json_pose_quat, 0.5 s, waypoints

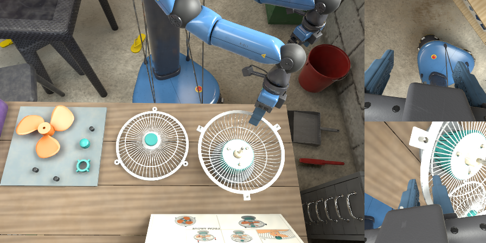R 600 71 141, 27 -31 -91, 60 -69 41, 24. L 388 360 102, 0 0 -100, 23 -97 0, 94. Base. Camera 826 -278 918, -35 15 -92, 36 93 2
{"right": {"position": [0.600, 0.071, 0.141], "rotation": [0.195, 0.916, 0.344, 0.072], "gripper": 0.024}, "left": {"position": [0.388, 0.360, 0.102], "rotation": [0.000, -0.993, -0.118, 0.000], "gripper": 0.094}, "base": [0.000, 0.000, 0.000]}

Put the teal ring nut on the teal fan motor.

{"right": {"position": [0.582, 0.052, 0.195]}}
